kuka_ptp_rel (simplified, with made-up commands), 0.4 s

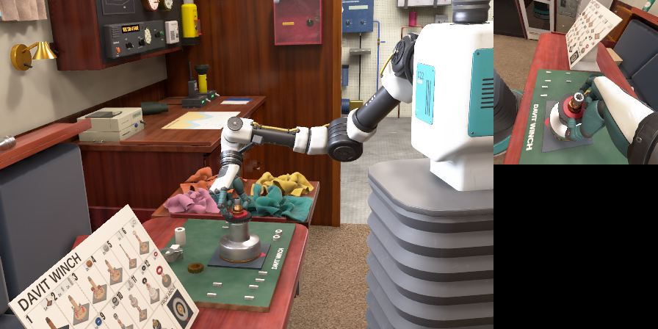R joints 20 40 79 81 -93 -42, 426 -363 142, -29 27 -92, 67 74 1, 33, tips 16 14 109, 16 79 113, 6 45 63, -10 43 56, -22 41 51. Torso joints 405. Base. Camera 478 971 677, -6 -96 -28, -100 7 -4

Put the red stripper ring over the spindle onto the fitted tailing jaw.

PTP_REL {A1 1.43, A2 0.26, A3 -0.52, A4 -0.16, A5 -1.02, A6 0.27}
GRIP(36.0)
SET_index({index_x -0.5, index_y 1.3, index_z 0.9})
